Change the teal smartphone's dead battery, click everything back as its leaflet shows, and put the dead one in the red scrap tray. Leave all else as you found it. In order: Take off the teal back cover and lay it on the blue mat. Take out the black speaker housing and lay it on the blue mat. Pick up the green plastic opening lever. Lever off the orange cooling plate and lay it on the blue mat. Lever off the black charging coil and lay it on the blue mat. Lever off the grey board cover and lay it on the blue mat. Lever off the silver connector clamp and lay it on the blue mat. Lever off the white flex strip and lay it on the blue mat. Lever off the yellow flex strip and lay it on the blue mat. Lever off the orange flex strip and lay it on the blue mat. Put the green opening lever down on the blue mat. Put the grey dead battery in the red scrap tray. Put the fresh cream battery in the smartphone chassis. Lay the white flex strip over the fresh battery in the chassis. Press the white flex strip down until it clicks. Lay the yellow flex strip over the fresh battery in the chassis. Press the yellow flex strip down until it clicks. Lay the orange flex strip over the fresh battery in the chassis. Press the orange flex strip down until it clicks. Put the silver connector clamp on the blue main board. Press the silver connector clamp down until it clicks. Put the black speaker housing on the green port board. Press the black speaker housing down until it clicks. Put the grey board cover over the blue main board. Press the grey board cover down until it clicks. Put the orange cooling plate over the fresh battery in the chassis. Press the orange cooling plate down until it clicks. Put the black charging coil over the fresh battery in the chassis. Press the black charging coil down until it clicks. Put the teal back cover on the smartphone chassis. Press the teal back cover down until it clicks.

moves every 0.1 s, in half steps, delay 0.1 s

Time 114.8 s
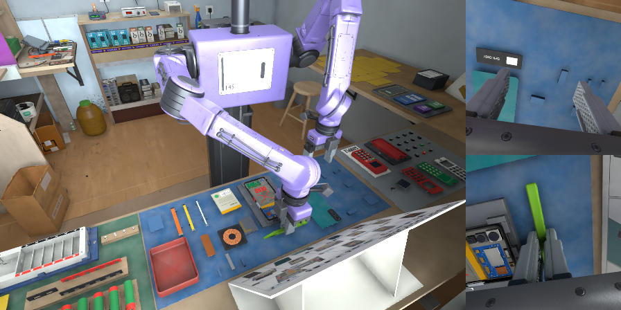C539 R537655360500600500539500408010e467571397 L568640414499600500591500541082e574515461

R498458503
R494444515
R486440531
R474452559
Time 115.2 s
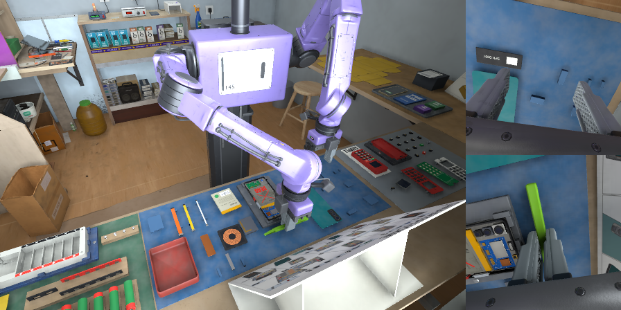C539 R537650360500600499539499408010e466568397 L568640414499600500591500541082e574515461

R465468579
R464484581
R469492568502502501500
R481498544502518501500
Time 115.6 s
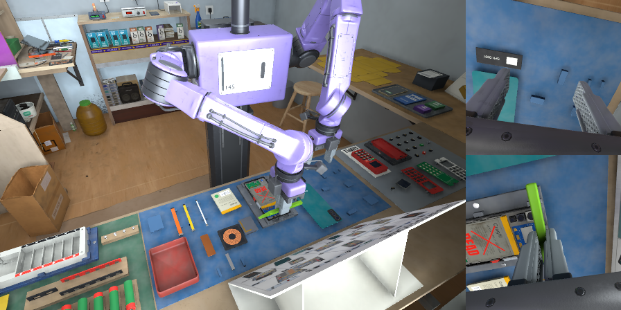C539 R532643370500600499539499408010e457561396 L568640414499600500591501541082e574516461

R488500523502540501500
R495500509502574501500
R498500503502600501500
R499500502500618500500
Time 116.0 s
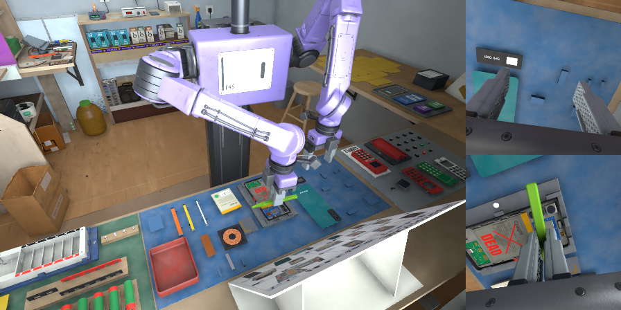C539 R530643375500600500517500401010e453560396 L568640414499600500591501541082e574515461

R500500500500626500500
R500500500500628500500
R500500500500630500500
R500500500500630500500
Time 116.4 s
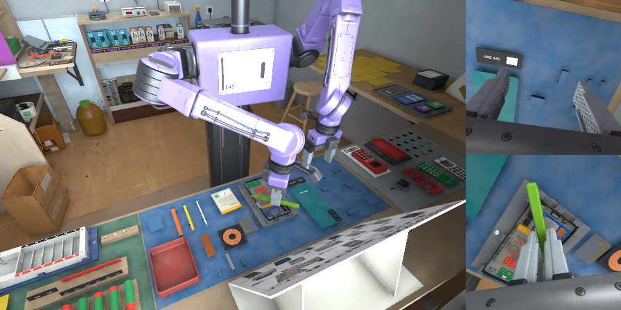C539 R530643376500600500452500412010e453561396 L568640414499600500591500541082e574515461

R500500500500630500500
R500500500500630500500
R500500500500628500500
R500500500500612500500
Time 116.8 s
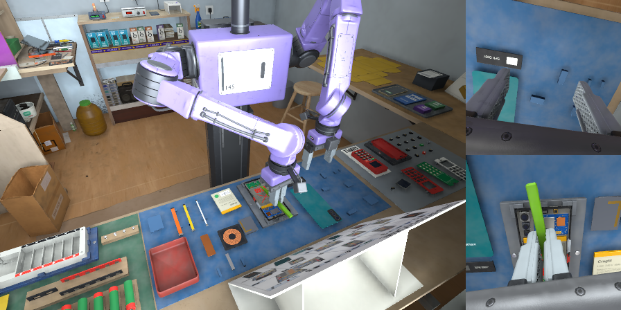C539 R530643375500600500411500455010e452562395 L568640414499600500591500541082e574515461

R500500500499590502500
R500500496499562502500
R501500491500542500500
R501500479500536500500
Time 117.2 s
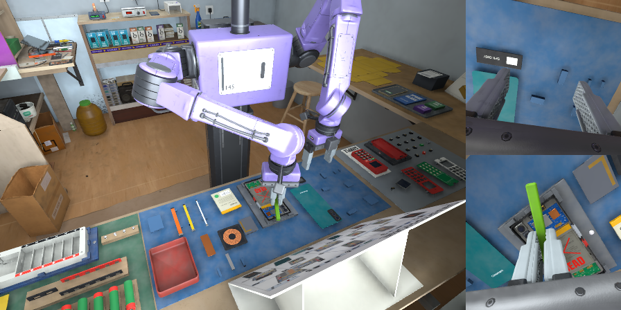C539 R530643375500600500400500510010e452563395 L568640414499600500591500541082e574515461

R501500468500540500500
R501500459500546500500
R502500454500550500500
R503500453500550500500
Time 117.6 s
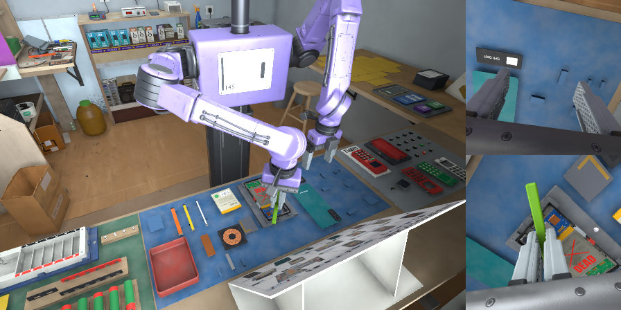C539 R530643370500600500405500531010e454564395 L568640414499600500591500541082e574515461

R503500453500552500500
R503498453500552500500
R501498452498552499500
R501500452498552499500
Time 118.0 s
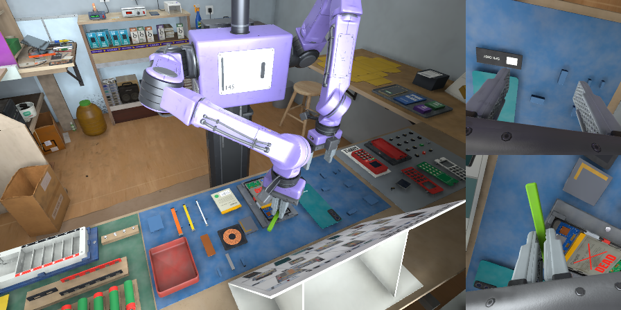C539 R530643364500600501415500553010e456566395 L568640414499600500591500541082e574515461

R503500453497552501500
R503500453500552500500
R503500453500552500500
R502506454500550500500
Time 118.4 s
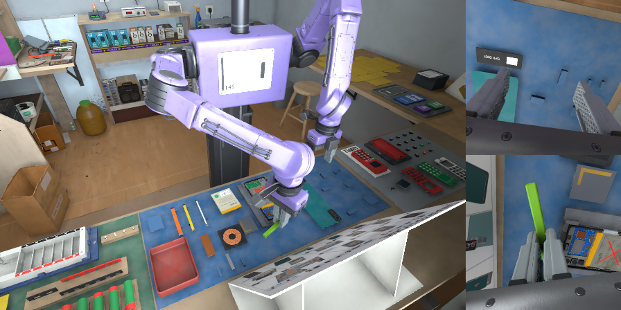C539 R531643357500600500433500574010e459568396 L568640414499600500591500541082e574515461

R501514456500548500500
R502532466499538502500
R501548475497528501500
R501556487
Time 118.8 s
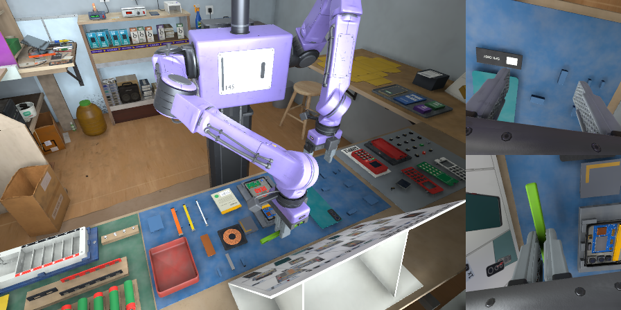C539 R531646349500600501456499590010e465573397 L568640414499600500591500541082e574515461

R500552493
R499538497
R500524500500500500514
R500512500
